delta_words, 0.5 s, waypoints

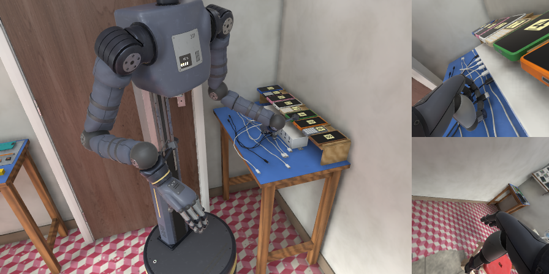R -87 621 548, 0 100 0, 88 0 -48, 96, tips 15 -12 123, 21 106 124, 4 106 125, -13 107 122, -28 104 102. L 307 811 1230, 14 97 19, 25 15 -96, 2, tips 17 -35 105, 19 -59 107, 7 -45 63, -10 -42 56, -22 -42 51. Base. Camera 830, -3 54 84, 100 5 0

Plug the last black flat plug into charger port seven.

R left 1t500500500i500500500m500500500r500500500l500500500 L right 12 down 1 away 4 tipaway 0 close 2t502486492i503514492m500501501r500500500l501501501 B500500500
